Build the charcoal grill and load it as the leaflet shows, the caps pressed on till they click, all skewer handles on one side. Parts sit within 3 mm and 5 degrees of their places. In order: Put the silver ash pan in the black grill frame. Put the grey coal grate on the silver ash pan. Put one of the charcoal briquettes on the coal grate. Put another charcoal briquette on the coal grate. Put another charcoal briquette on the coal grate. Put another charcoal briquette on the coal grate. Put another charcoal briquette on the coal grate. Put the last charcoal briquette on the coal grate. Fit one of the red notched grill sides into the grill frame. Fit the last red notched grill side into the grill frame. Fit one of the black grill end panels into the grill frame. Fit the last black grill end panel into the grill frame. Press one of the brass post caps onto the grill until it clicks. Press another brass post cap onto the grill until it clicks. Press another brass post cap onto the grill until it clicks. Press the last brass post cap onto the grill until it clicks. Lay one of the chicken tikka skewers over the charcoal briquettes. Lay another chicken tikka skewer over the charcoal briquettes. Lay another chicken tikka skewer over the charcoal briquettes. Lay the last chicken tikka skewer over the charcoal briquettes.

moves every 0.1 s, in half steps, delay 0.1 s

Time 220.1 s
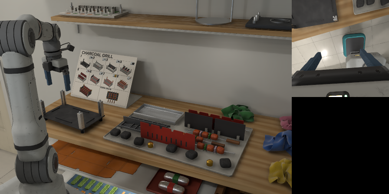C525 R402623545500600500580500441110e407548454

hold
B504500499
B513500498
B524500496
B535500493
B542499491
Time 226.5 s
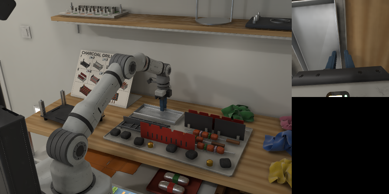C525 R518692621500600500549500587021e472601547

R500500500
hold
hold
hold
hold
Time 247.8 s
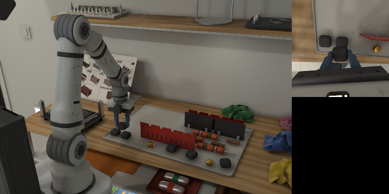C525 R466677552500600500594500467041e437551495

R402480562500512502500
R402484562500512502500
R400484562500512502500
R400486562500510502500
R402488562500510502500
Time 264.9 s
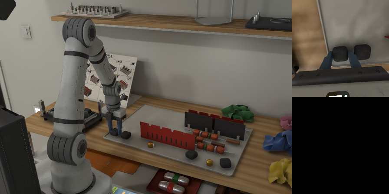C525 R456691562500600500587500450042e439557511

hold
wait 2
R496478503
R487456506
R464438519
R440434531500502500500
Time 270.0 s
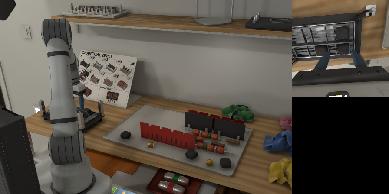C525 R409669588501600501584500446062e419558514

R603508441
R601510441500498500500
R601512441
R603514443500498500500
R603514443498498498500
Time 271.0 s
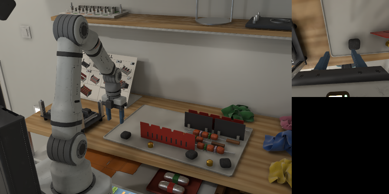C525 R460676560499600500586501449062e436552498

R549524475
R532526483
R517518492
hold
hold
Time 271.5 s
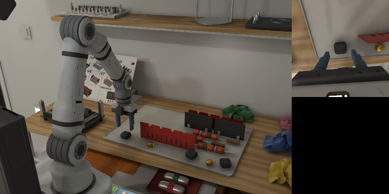C525 R469681555499600500587501450062e441553500

hold
R498512500
R498524500
R498538500
R500542502
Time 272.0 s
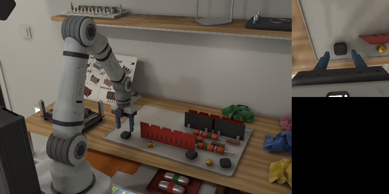C525 R469684555500600500587500450062e442554502

R500540500
R500530500
R500516498
hold
hold
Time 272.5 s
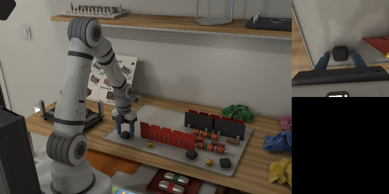C525 R469691555500600500587500450062e445556508

R500498500500500500469
hold
hold
R500500500
hold
hold
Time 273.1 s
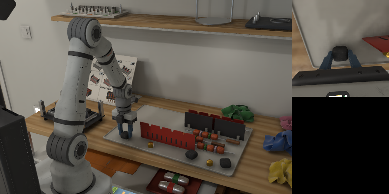C525 R469691555500600500587500450042e445556508

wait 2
R486490512
R467478527
R446464544
R431456556500502500500
R422454563
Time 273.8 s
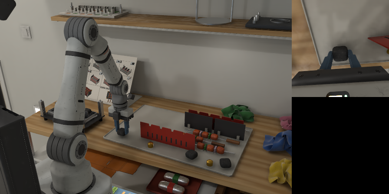C525 R463688559500600500587500450041e441556507

R418454564500502502500
R416456564
R416456564500502502500
R414458565
R414460563
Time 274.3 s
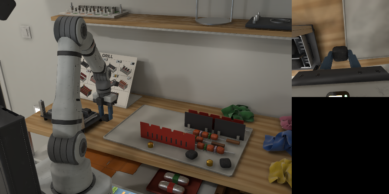C525 R443676575500600500586500449041e432555508

R412464563500502502500
R412470565
R411476569500502500500
R411484569
R411492569502502500500
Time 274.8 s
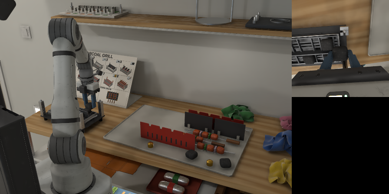C525 R421668591500600499585500447041e424558515

R416500566502502502500
R427506559
R442514546
R460520530
R476524517
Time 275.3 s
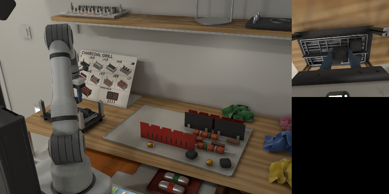C525 R402668607500600500584500446041e416565527

R489518510
hold
hold
hold
hold
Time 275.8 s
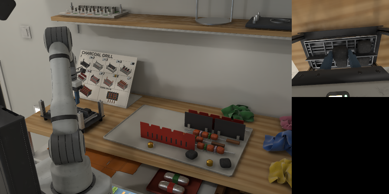C525 R399672609500600500584500446041e414568530

R502510500
R502522500
R500530500
R500530500
R500528498
R500524498
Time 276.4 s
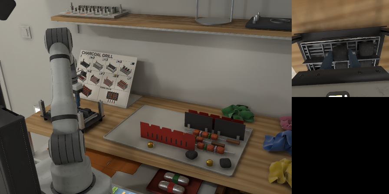C525 R399677610500600500584500446041e414569532

R500518500
R500512500
R500506500
hold
hold
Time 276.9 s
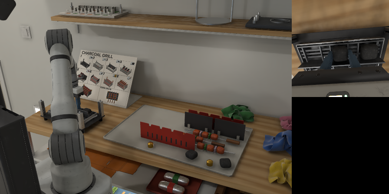C525 R399681609500600500584500446041e413571534

R500502500500500498515
R500502500500500498511
hold
hold
hold
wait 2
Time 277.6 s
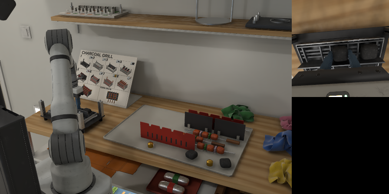C525 R399681609501600500584500446041e413571534

hold
hold
hold
R504476497
R511454492500500500509
R535438477500502500500
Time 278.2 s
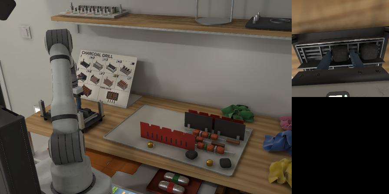C525 R399680609501600500584499446052e413570533

R561442457
R583454444500504500500
R594470436500504500500
R598486434500506500500
R598494434498506500500
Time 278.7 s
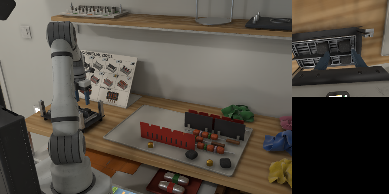C525 R414668599500600500583500444061e421560520

R599498432498506500500
R600500434
R600500434500506498500
R598500434500506498500
R598500432500506498500
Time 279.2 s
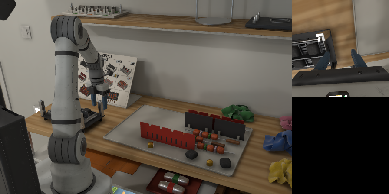C525 R439667582500600500581500441061e430554507

R599500432
R600500434500506500500
R600500434498506500500
R599502432498506498500
R601500431498504498500
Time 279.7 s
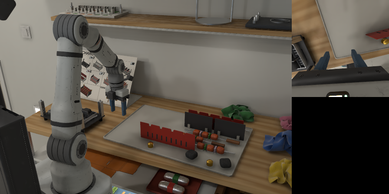C525 R464667565499600501577501437061e437552497

R599500432500506498500
R600500434500506498500
R600502434500506498500
R602502433498504500500
R602504433498506500500
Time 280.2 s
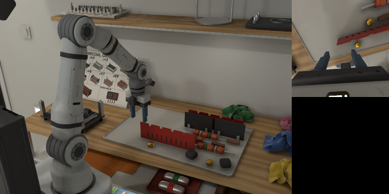C525 R488667548500600501575501433061e443551492

R602502433
R601502431500506498500
R601502431500506498500
R602506433498506498500
R602510435498504498500
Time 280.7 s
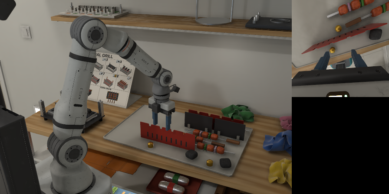C525 R513668531499600501571501430061e453553489

R600516436500504498500
R596526436500504498500
R580536448498504500500
R560544463
R535546479500502498500
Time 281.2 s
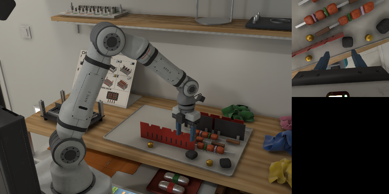C525 R536673516499600501569501427061e468558488

R516540488
R505524495
R502510500
hold
hold
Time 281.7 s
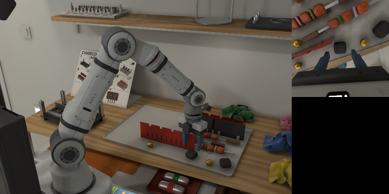C525 R541681513500600500568501427061e475562489

hold
R500512500
R500524502
R500538502
R500542502
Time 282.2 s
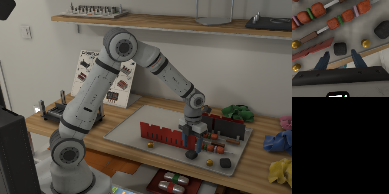C525 R541684513500600500568500427061e476563489

R500538500
R500528500
R500514500
R498506498
hold
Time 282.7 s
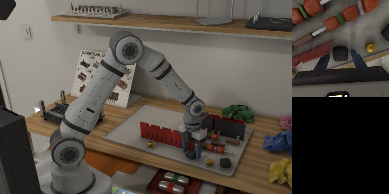C525 R541691513500600500568500427061e481566491

R500500500500500500469
hold
hold
hold
hold
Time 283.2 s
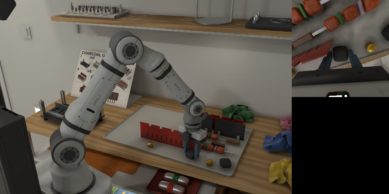C525 R541691513500600500568500427043e481566491

hold
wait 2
R483488508
R462476519
R434466535500498500500
R416466546
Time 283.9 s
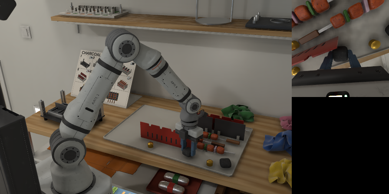C525 R536689516500600500568500427041e478564491

R402470552500496502500
R397472555500494502500
R397474555
R397474557500496500500
R397476557500494500500
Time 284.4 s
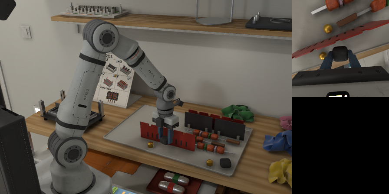C525 R512681529500600500570500429041e461556493

R397478559500494502500
R399480560500494502500
R400480562
R400480564500496502500
R400482566502494502500
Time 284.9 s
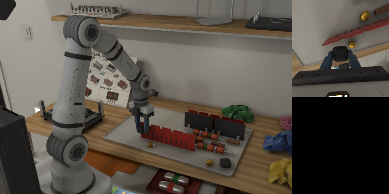C525 R487676543500600499573499432041e446552493

R402484568502494502500
R403484570500494502500
R403484572500496502500
R405488574500496502500
R406490576500496502500
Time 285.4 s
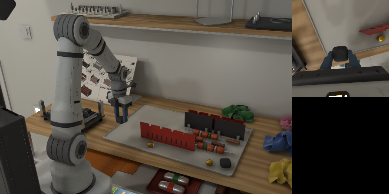C525 R463672560500600499576499436041e437551496

R405490574500494502500
R405490574500494502500
R405490574502494502500
R406494576
R404494576500496502500
